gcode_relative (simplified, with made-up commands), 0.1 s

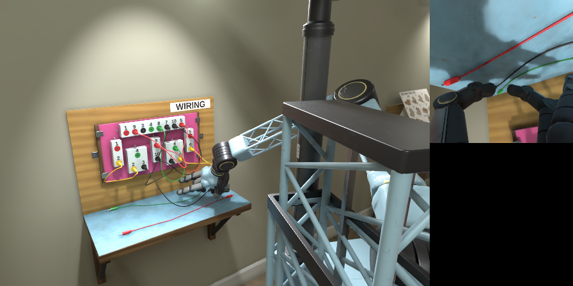R -226 778 773, -15 60 -79, -98 3 21, 21, tips 0 -23 158, 30 125 157, 0 21 160, -30 122 160. Base. Camera -369 -365 1342, 15 95 -29, 99 -16 -1

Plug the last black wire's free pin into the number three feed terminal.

G91 G1 X-3.2 Y6.9 Z-0.6 A0.2 B0.1 C0.2 S21.3
